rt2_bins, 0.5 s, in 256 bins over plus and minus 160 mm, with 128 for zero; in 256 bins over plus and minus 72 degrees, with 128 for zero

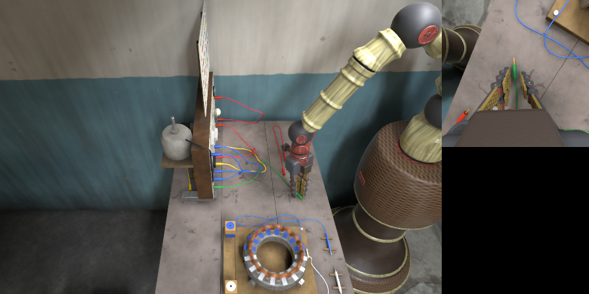R 506 119 24, -9 16 -98, 86 51 1, 23. Base. Camera 764 782 984, 3 -68 -73, -100 -1 -3

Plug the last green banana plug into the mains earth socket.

0 128 127 129 128 128 128 255 128 128 128
